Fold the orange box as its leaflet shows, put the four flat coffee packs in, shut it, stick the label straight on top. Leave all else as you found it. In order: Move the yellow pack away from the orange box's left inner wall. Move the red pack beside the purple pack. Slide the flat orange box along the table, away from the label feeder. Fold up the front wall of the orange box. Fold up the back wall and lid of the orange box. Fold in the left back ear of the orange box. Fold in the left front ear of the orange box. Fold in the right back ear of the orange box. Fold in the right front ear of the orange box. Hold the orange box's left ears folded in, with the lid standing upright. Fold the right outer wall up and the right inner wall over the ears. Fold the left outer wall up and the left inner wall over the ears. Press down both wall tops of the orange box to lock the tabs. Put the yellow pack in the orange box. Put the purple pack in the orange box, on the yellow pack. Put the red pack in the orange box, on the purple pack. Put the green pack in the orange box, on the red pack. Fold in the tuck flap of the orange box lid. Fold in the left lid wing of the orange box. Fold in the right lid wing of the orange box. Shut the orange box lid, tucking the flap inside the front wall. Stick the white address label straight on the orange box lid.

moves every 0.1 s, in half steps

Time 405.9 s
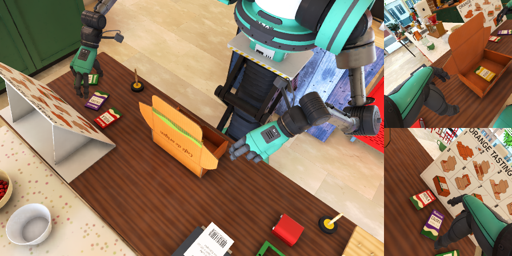C553 R421695439499600501465500406096t515488623i524604625m507606625r490540566l479540559e468625533 L548670363488597522587500549072t515497624i524410626m506410625r490460566l479461559e641670391

R499574496
R499574498
R500568500
R501544502
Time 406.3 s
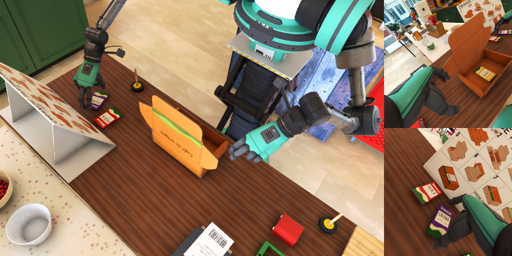C553 R421708439499600501465500406096t515488623i524604625m507606625r490540566l479540559e467630529 L548670363488597522587500549072t515497624i524410626m506410625r490460566l479461559e641670391

hold
hold
Rt500507501i500498500m500497500
Rt500509501i500496500m500495500
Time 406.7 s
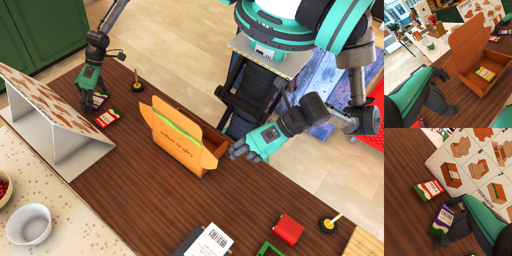C553 R421712439499600500466500406096t515489623i524603625m507605625r490540566l479540559e467631529 L548670363488597522587500549072t515497624i524410626m506410625r490460566l479461559e641670391

Rt500508501i500497500m500495500
Rt500502500i500502499m500495500
Ri500506499m500495500
Rm500495500
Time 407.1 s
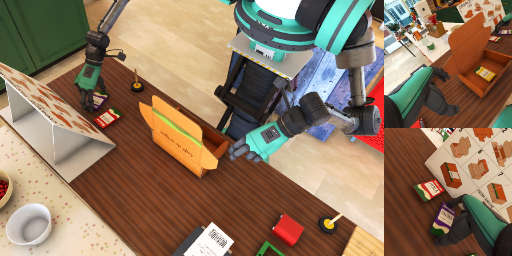C553 R421712439499600500466500406090t515494624i524600626m507598625r490540566l479540559e467631529 L548670363488597522587500549072t515497624i524410626m506410625r490460566l479461559e641670391

Rm500495500
Rt500507501i500500501m500498500
Rt500514502i500496501m500497500r500500497l500500498
Rt500519502i500493502m500494500
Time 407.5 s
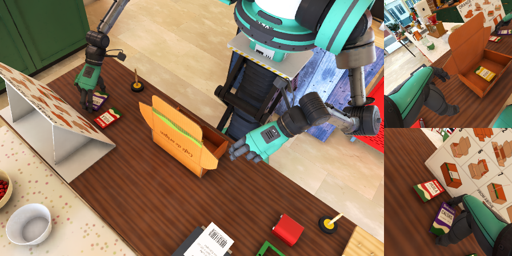C553 R421712439499600500466500406090t515496624i524604625m506597625r490540566l479540559e467631529 L548670363488597522587500549072t515497624i524410626m506410625r490460566l479461559e641670391

Rt500516501m500491500r500500497l501500497
Rm500490500r500500497
Rr500500497l501501498
R500500500r500500497l500500498
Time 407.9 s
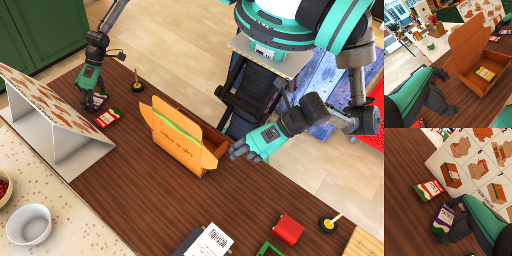C553 R421712439499600500466500406085t515498624i524599626m507598625r490540561l479540555e467631529 L548670363488597522587500549072t515497624i524410626m506410625r490460566l479461559e641670391

hold
Rr500500497l500500498
R500470500
R502420499
R500376500r499501498l500501498
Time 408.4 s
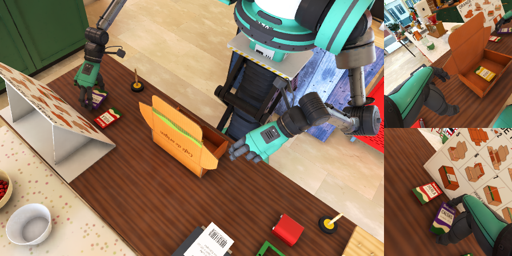C553 R421705439499600500465500406085t515498624i524599626m507598625r491540558l479540553e468629531 L548670363488597522587500549072t515497624i524410626m506410625r490460566l479461559e641670391

R503360500500498500500
R523374497500488500500
R558398491500470500500r500502499l500501499
R593436484502452499500
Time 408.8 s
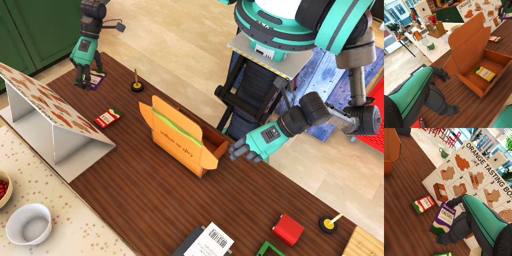C553 R426681438499600500473499404085t515498624i524599626m507598625r490541557l478541551e469622536 L548670363488597522587500549072t515497624i524410626m506410625r490460566l479461559e641670391

R620470479502440499500e501488504
R632492475502434499500e499494498
R636498474500430500500
R634504465499432498500
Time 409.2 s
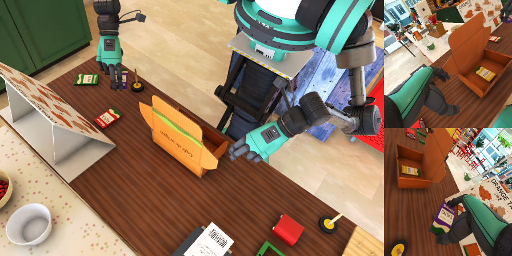C553 R450677433498600500516500401085t515498624i524599626m507598625r490542556l478542551e469621537 L548670363488597522587500549072t515497624i524410626m506410625r490460566l479461559e641669391

R630510453500436497500 L500500500
R625514440500442497500
R618516430499446498500e478526416
R612518422499454498500
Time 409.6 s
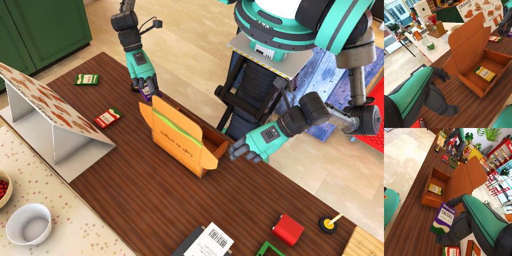C553 R476680422499600500555500416085t515498624i524599626m507598625r490543556l478542551e465626524 L548670363488597522587500549072t515497624i524410626m506410625r490460566l479461559e641669391

R607516416500464500500
R603516411500474500500
R598514407499482498500
R592524410499486498500e515522391
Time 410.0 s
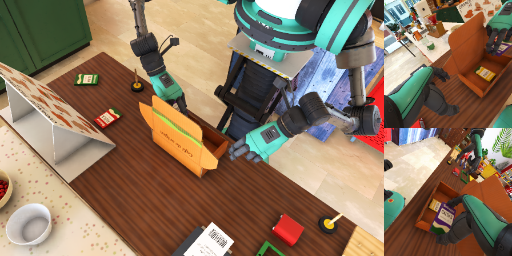C553 R496683404499600500571501430085t515498624i524599626m507598625r490543556l478542551e464632502 L548670363488597522587500549072t515497624i524410626m506410625r490460566l479461559e641669391

R586540414499488498500e522522397
R564570436
R533606464
R509610488
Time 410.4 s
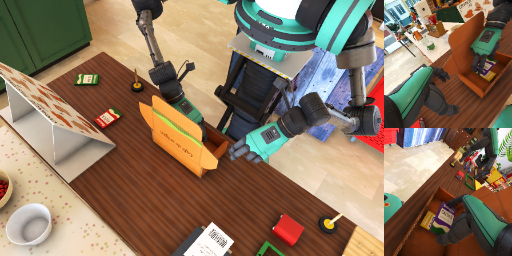C553 R510696391500600501575501434085t515498624i524599626m507598625r490543556l478542551e469639485 L549670363488597522587500549072t515497624i524410626m506410625r490460566l479461559e641669391

R498588501
R497550502498500501500
R497522502
hold
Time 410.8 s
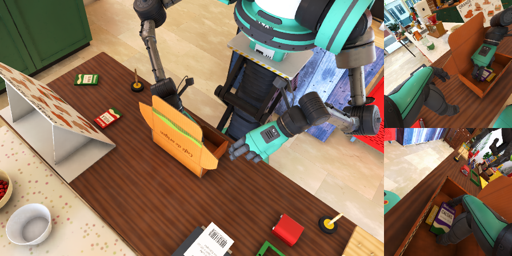C553 R510708391499600500576501435085t515498624i524599626m507598625r490543556l478542551e472644485 L548670363488597522587500549072t515497624i524410626m506410625r490460566l479461559e641669391

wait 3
R500500500
R500500500
R500502500
R498502501
hold
hold
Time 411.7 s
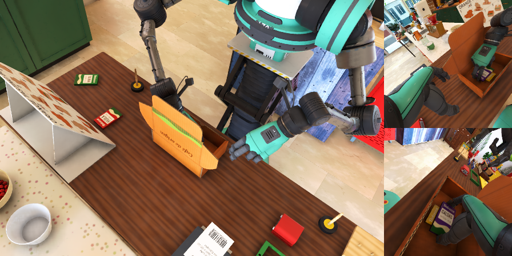C553 R510709391499600500576500434085t515498624i524600626m507598625r490543556l478542551e472644485 L548670363488597522587500549072t515497624i524410626m506410625r490460566l479461559e641669391

hold
Rt499507501i500499500m500495500
Rt499500500i500501500m500499500
Rt500499500m500501500
Rt500499500i500502499m500502500
Rt501499500m500502500
Rt500498500m500503500
Rt501491498i500504499m500507500r500500503l500499503
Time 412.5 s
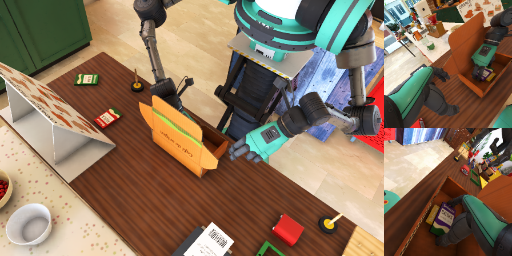C553 R509709391499600500576500434092t515494624i524599626m507602625r490543556l478542551e472644485 L548670363488597522587500549072t515497624i524410626m506410625r490460566l479461559e641669391

Rt501491498i500506498m500506500r500499504
Rt500494499i500507498r500497504l501498506
Rt500499500i500504499r500498505l500499503
Rr500499505l500500503
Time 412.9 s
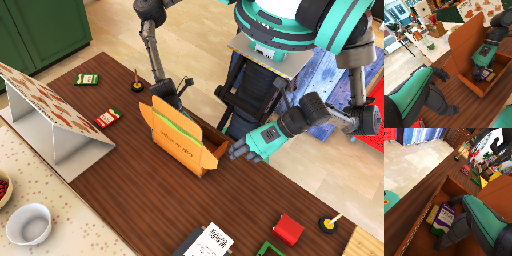C553 R509709391499600500576501434096t515487623i524605624m507607625r490540562l478540556e472644485 L548670363488597522587500549072t515497624i524410626m506410625r490460566l479461559e641669391

Rr500500504l500500502
hold
Rr500500502
Rl501500501
hold
hold
Rl500499501
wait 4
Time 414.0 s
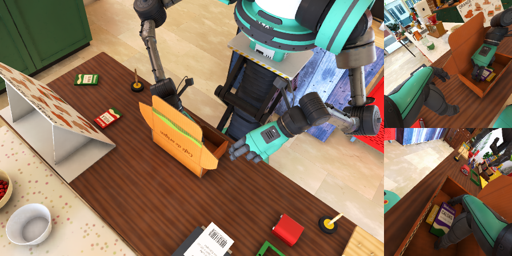C553 R509709391499600500576501434096t515487623i524604625m507607625r490540566l479539560e472644485 L548670363488597522587500549072t515497624i524410626m506410625r490460566l479461559e641669391

R500474500
R500430500e485466504
R500394500e481452505
R501382502e482450503
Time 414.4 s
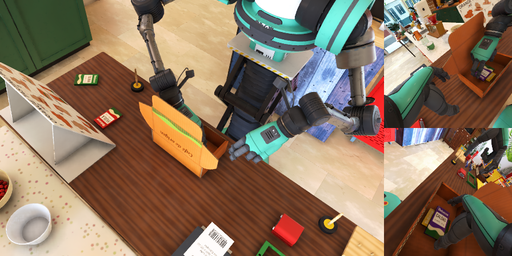C553 R509697391499600500575500434096t515487623i524604625m507607625r490540566l479539560e469639486 L548670363488597522587500549072t515497624i524410626m506410625r490460566l479461559e641669391

R480404523t500507502i500495501m500494501e481460525
R442442559i500495501m500494501e475472567
R411474591t500510501i500491500m500490500e475478602
R398484603500500500500i500495498m500491499
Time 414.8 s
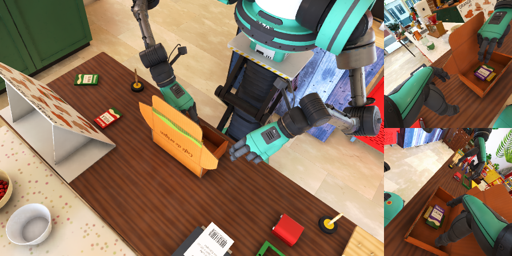C553 R502684398499600500575501434091t515493624i523597627m507601626r490540566l479539560e465632497 L549670363488597522587500549072t515497624i524410626m506410625r490460566l479461559e641670391

R394484601t500504500i500496498m500490499
R392486595t500505500i500500499m500495500
R388484588t500503500i500499500m500499500
R382482580t500508500i500496500m500498500r500500499l500500499
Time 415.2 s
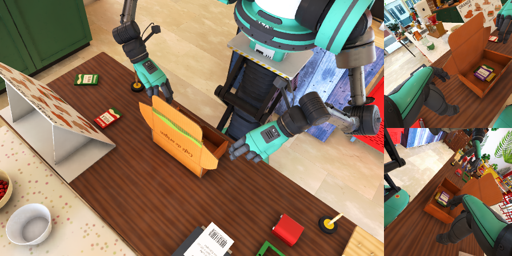C553 R481680418500600499575500434076t515500624i523593625m507591625r490540566l479539560e464629517 L548670363488597522587500549072t515497624i524410626m506410625r490460566l479461559e641669391

R374484556501502502500t500501500i500499500m500499500l501500500e503480533
R364490523t500506500i500497500m500496500
R362496487500502500500t500499500i501500500m500499500l500500501
R366504456
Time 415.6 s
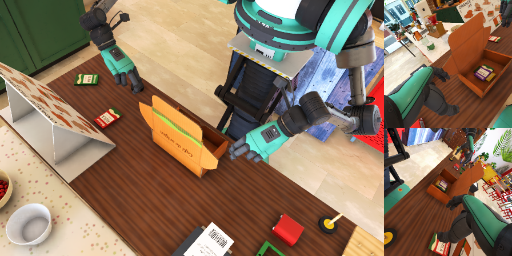C553 R456677427499600499574500433069t515506624i523589625m507589625r490540566l479539559e464627517 L548670363488597522587500549072t515497624i524410626m506410625r490460566l479461559e641669391

R388530449500502500500i500501500m500501500
R423574458
R459586479r500500501
R482554493
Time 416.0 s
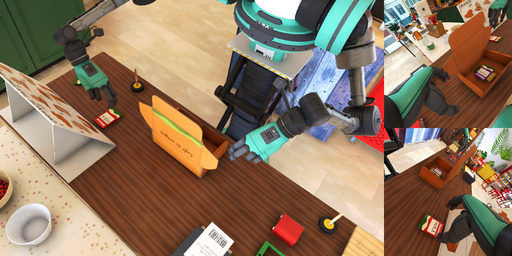C553 R435688418501600500574499433071t515504624i523590625m507589625r490540566l478539560e465632498 L548670362488597522587500549072t515497624i524410626m506410625r490460566l479461559e641669391

hold
R500502500
hold
hold
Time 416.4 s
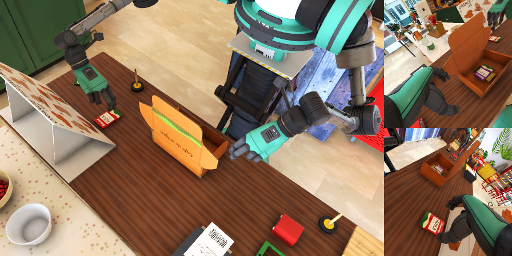C553 R435690418500600500574500433071t515504624i523590625m507589625r490540566l478539560e465633497 L548670363488597522587500549072t515497624i524410626m506410625r490460566l479461559e641669391

hold
R500528500
R500558500
R500576500e507522477
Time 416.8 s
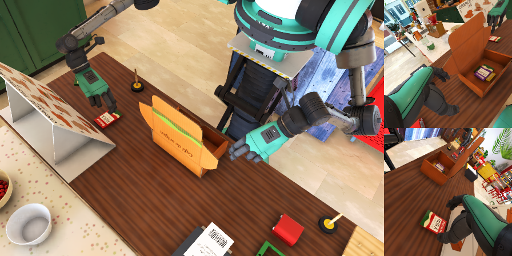C553 R435695418500600500574500433071t515504624i523590625m507589625r490540566l478539560e466635496 L548670363488597522587500549072t515497624i524410626m506410625r490460566l479461559e641669391

R499574498500498500500
R499572498
R502568499
R500544500
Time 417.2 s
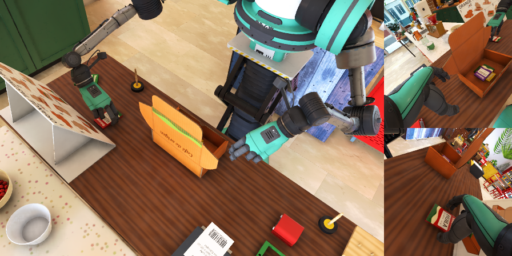C553 R435710418500600500575500433071t515504624i523590625m507589625r490540566l478539560e468640490 L548670363488597522587500549072t515497624i524410626m506410625r490460566l479461559e641669391

hold
Rt499504500i500497500m500497500
Rt500506500i500494500m500495500
Rt500506500m500495500
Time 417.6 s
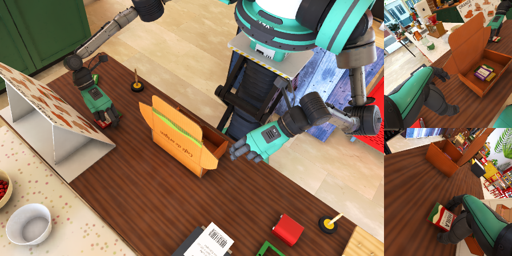C553 R435711418499600500575501433068t515504624i523587625m507587625r490540566l478539560e469640489 L549670363488597522587500549072t515497624i524410626m506410625r490460566l479461559e641669391

Rt500506500i500495500m500495500
Rt500506500i500495500m500495500
Rt500506500i500495500m500495500
Rt500507500i500495500m500495500
